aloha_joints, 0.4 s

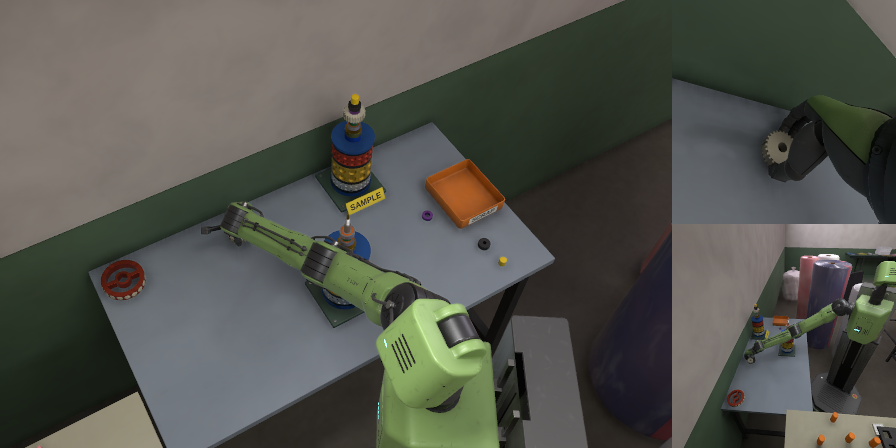R joints 35 40 35 -58 62, 492 -653 18, 0 0 -100, 13 -99 0, 49, tips 15 14 124, 24 78 125, 6 78 125, -10 40 64. Torso joints 663. Base. Camera 203 430 1590, 1 -58 -81, -100 -5 2
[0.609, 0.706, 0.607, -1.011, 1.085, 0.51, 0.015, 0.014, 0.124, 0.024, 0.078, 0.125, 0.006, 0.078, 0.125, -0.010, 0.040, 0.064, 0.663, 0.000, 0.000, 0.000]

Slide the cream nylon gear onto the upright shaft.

[0.600, 0.717, 0.681, -1.097, 1.114, 0.35, 0.016, 0.036, 0.120, 0.023, 0.066, 0.123, 0.006, 0.066, 0.122, -0.010, 0.040, 0.060, 0.663, 0.000, 0.000, 0.000]
